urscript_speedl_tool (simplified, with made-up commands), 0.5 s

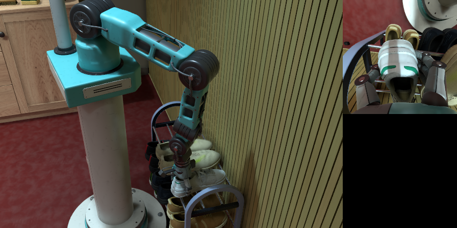R 40 1021 968, 3 100 0, -45 1 89, 58, tips 0 -39 121, 19 33 122, 0 34 123, -19 34 123. Camera 1471, 0 57 82, 100 0 0

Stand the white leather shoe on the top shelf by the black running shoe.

speedl(in_tool([-0.002, -0.001, -0.092, -0.01, -0.10, 0.00]), a=5)
rq_move(153)
set_thumb([0.000, 0.000, 0.000])
set_index([0.000, 0.000, 0.000])
set_middle([0.000, 0.000, 0.000])
set_ring([0.000, 0.000, 0.000])
